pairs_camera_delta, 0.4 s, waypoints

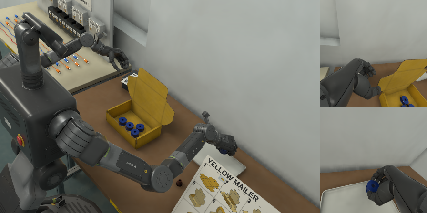R 296 192 1483, 5 55 83, 100 -6 -2, 30, tips 15 26 124, 21 72 125, 3 70 125, -12 66 122, -28 67 109. L -194 -200 1635, 44 90 4, -73 38 -56, 36, tips 15 -21 125, 21 -72 125, 4 -72 125, -13 -73 122, -27 -74 109. Base. Camera 1171, 12 -74 -66

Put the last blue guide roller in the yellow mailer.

R: position x=-131 y=-40 z=-17 rotation rx=-0.1 ry=+1.2 rz=+1.4 grip=-15 thumb thumb_x=+2 thumb_y=+21 thumb_z=-6 index index_x=-1 index_y=-15 index_z=-4 middle middle_x=+1 middle_y=-7 middle_z=-2 ring ring_x=+0 ring_y=+0 ring_z=+0 little little_x=+0 little_y=+0 little_z=+0 | L: position x=-1 y=+0 z=+0 rotation rx=+0.0 ry=-0.1 rz=+0.0 grip=+1 thumb thumb_x=+0 thumb_y=+0 thumb_z=+0 index index_x=+0 index_y=+0 index_z=+0 middle middle_x=+0 middle_y=+0 middle_z=-1 ring ring_x=+0 ring_y=+1 ring_z=+0 little little_x=+0 little_y=+1 little_z=+0
